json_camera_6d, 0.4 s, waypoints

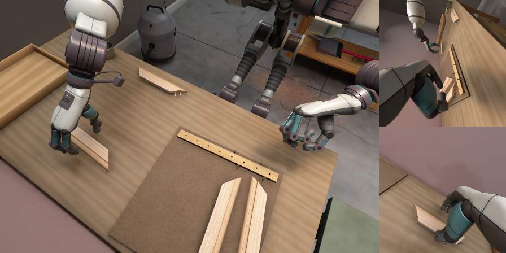R -311 35 663, -6 58 81, -55 66 -51, 66, tips 21 15 154, 30 101 154, 6 101 154. L 294 61 602, -26 94 20, 96 27 0, 3, tips 24 -41 134, 27 -76 136, 9 -54 92. Base. Camera 640, 3 -56 -83
{"right": {"position": [-0.311, 0.035, 0.663], "rotation": [0.832, 0.476, -0.286, -0.552, 0.657, -0.513], "gripper": 0.066, "thumb": [0.021, 0.015, 0.154], "index": [0.030, 0.101, 0.154], "middle": [0.006, 0.101, 0.154]}, "left": {"position": [0.294, 0.061, 0.602], "rotation": [0.049, -0.193, 0.980, 0.964, 0.265, 0.004], "gripper": 0.003, "thumb": [0.024, -0.041, 0.134], "index": [0.027, -0.076, 0.136], "middle": [0.009, -0.054, 0.092]}, "base": [0.000, 0.000, 0.000]}

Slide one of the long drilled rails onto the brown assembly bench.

{"right": {"position": [-0.178, 0.074, 0.617], "rotation": [0.503, 0.727, -0.468, -0.862, 0.376, -0.341], "gripper": 0.066, "thumb": [0.022, 0.014, 0.154], "index": [0.030, 0.101, 0.154], "middle": [0.006, 0.102, 0.154]}, "left": {"position": [0.295, 0.062, 0.602], "rotation": [0.049, -0.193, 0.980, 0.964, 0.265, 0.004], "gripper": 0.003, "thumb": [0.024, -0.041, 0.133], "index": [0.027, -0.075, 0.136], "middle": [0.009, -0.055, 0.092]}, "base": [0.000, 0.000, 0.000]}
